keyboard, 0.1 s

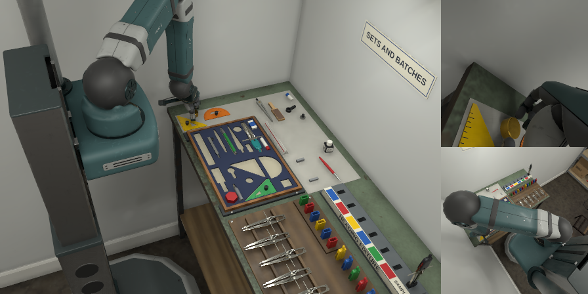R -59 1066 1264, 21 98 -2, 9 0 100, 21, tips 17 22 106, 17 72 108, 6 43 74. Base. Camera 1893, 2 70 72, 100 -3 0

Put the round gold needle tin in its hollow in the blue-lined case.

> x1
